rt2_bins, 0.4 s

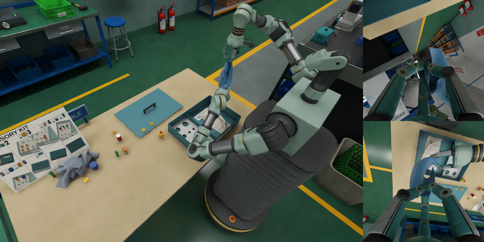R 479 -108 482, 0 0 -100, 32 95 0, 1, tips 0 -2 147, 7 5 148, -10 10 146. L 440 -77 284, 35 -86 -37, 93 38 1, 0, tips 0 9 148, 5 -4 148, -6 -4 149. Base. Camera 18 794 1062, 42 -48 -77, -70 -71 5

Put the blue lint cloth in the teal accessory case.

0 131 117 122 128 128 163 243 128 128 128 128 128 128 128 128 128 127 159 147 162 141 116 243 128 128 128 128 128 128 128 128 128 128 128 128
